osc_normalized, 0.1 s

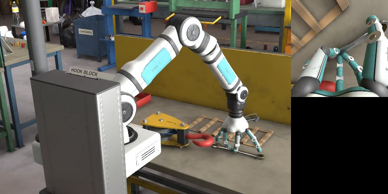R 612 -173 18, 0 0 -100, -100 -1 0, 10, tips 0 -11 145, 96 -31 141, 7 12 146, -7 12 146, -95 -31 142. Base. Camera -803 -787 833, 74 57 -35, 59 -80 -4

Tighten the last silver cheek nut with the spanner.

[0.002, -0.001, 0.056, 0.000, 0.000, 0.000, 1.00, 0.000, 0.007, -0.005, -0.010, 0.008, 0.002, 0.000, 0.000, 0.000, 0.007, -0.006, -0.006, 0.000, 0.000, 0.000, 0.000, 0.000, 0.000]
